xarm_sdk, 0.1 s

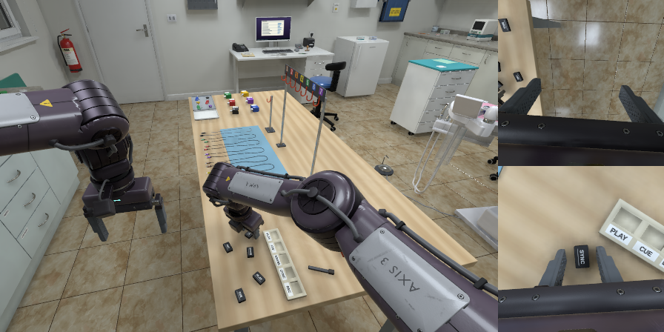R 667 -117 17, 20 -25 -95, -78 -63 0, 42. L 539 159 225, 0 0 -100, 0 100 0, 110. Camera 144 -15 638, 81 -15 -57, -18 -98 0
right.set_servo_cartesian([666.9, -116.6, 17.3, -179.8, -18.7, -50.9])
right.set_gripper_position(322)
left.set_servo_cartesian([539.1, 158.7, 224.6, 180.0, -0.1, 180.0])
left.set_gripper_position(850)

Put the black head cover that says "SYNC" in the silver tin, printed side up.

right.set_servo_cartesian([666.5, -116.1, 17.1, -180.0, -18.8, -51.0])
right.set_gripper_position(13)
left.set_servo_cartesian([539.2, 158.8, 224.5, 179.9, -0.1, 180.0])
